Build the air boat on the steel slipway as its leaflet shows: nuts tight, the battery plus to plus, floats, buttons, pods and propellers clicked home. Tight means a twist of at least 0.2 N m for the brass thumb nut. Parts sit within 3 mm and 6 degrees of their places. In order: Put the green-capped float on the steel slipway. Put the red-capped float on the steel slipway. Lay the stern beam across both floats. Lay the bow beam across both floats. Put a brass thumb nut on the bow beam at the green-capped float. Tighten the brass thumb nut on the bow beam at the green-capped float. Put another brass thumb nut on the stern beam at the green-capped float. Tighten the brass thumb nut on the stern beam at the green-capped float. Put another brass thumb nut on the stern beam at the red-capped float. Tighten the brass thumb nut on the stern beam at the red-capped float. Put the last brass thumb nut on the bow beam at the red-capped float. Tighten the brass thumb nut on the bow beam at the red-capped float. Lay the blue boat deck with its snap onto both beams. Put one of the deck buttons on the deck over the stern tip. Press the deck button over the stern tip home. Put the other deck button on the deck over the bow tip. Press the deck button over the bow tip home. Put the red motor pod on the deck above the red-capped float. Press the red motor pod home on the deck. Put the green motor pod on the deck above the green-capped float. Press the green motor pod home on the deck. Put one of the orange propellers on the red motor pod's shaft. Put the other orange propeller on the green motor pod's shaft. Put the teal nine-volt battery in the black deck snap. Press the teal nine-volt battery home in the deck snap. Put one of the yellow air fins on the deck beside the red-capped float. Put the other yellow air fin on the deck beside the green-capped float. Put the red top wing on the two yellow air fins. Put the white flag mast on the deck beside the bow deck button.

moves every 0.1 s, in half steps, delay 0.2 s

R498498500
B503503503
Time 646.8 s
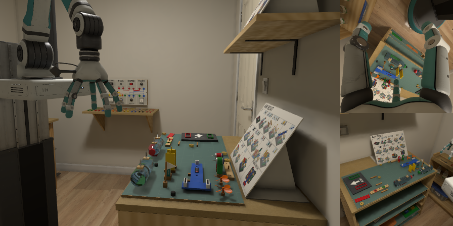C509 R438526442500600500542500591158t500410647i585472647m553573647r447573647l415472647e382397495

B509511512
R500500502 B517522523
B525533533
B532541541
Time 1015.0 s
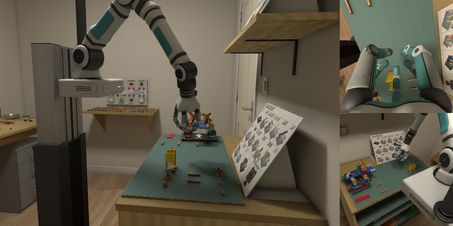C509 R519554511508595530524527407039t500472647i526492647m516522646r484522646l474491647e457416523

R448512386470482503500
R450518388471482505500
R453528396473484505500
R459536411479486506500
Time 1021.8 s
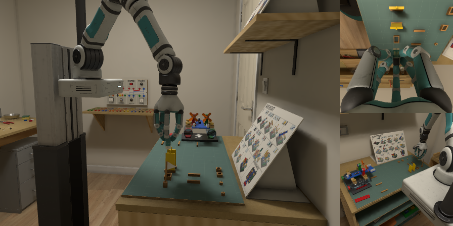C509 R499552466499600492548493413026t500476647i523492647m510510650r485520647l487494650e447413514

R526448595500440500500
R532462616500428502500
R535474624500422502500
R537482627502422500500
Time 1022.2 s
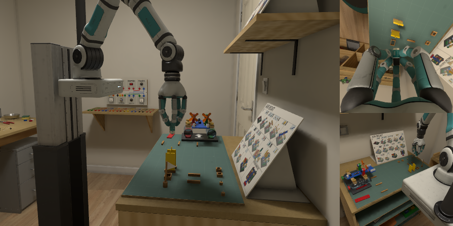C509 R503540479502600492573493432026t500476647i523492647m510510650r485520647l487494650e443405524

R537486625502422500500
R537490625502420500500
R537492627502420500500
R537494627502422500500
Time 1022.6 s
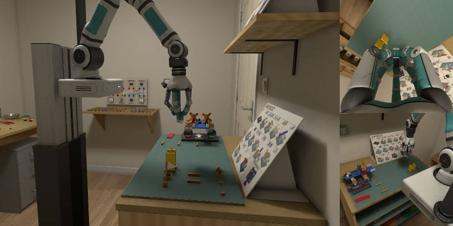C509 R512536506505600493599494485026t500476647i523492647m510510650r485520647l487494650e442401537

R537496625500422500500
R537498625500420500500
R537498625502420500500
R539498625502422500500
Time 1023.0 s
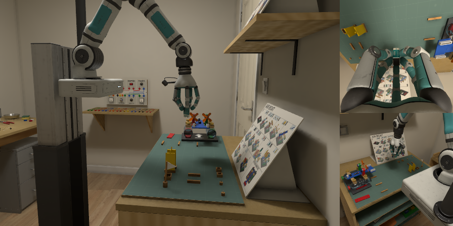C509 R520535534507600497590495544026t500476647i523492647m510510650r485520647l487494650e444401547

R539500625502422500500
R537500625502420500500
R537502623502420500500
R537504623502420498500
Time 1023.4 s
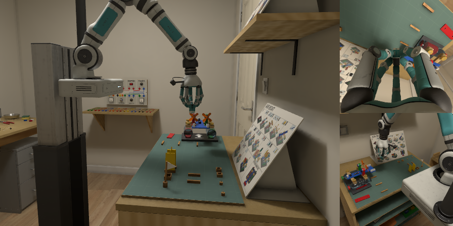C509 R530535562507600501549495587026t500476647i523492647m510510650r485520647l487494650e449404556

R537506623502422498500
R535510620500424500500
R533516608500430500500
R527524589502442498500
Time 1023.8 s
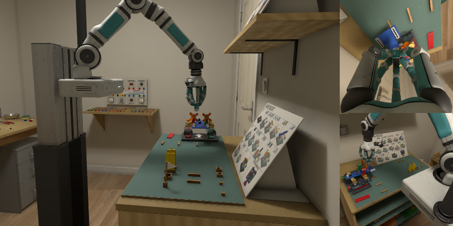C509 R538536590505600505491495599026t500476647i523492647m510510650r485520647l487494650e457411567

R515534552502464498500
R504544519502484498500
R500546502502494498500
R498542498
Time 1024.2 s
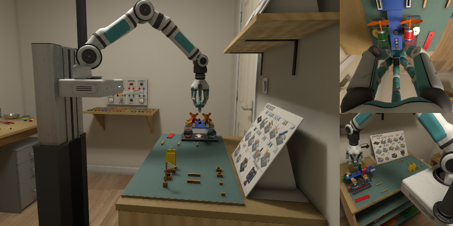C509 R545542609502600506451496587026t500476647i523492647m510510650r485520647l487494650e464421576

R498524496
hold
hold
hold
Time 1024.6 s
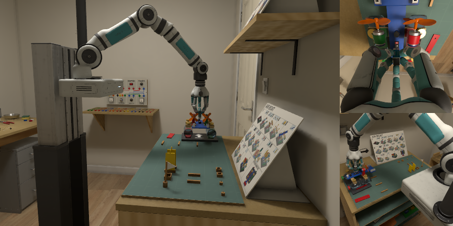C509 R545551610502600507448495585026t500476647i523492647m510510650r485520647l487494650e468425578

hold
hold
hold
R496496496
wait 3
